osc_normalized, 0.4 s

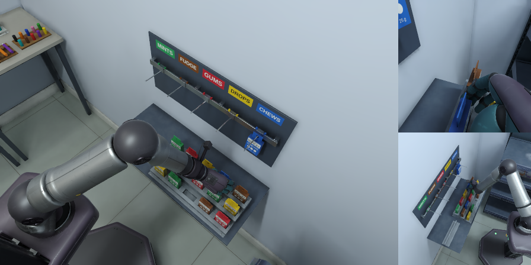R 483 -409 134, 52 -14 -84, -26 -97 0, 54, tips 14 11 124, 21 80 125, 4 80 126, -12 74 121, -28 75 109. Base. Camera 6 -471 1144, 52 20 -83, 42 -91 4

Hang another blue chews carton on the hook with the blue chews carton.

[-0.041, 0.002, 0.427, 0.000, 0.000, 0.000, 0.20, 0.000, 0.000, 0.000, 0.000, 0.000, 0.000, 0.000, 0.000, 0.000, 0.000, 0.000, 0.000, 0.000, 0.000, 0.000, 0.000, 0.000, 0.000]
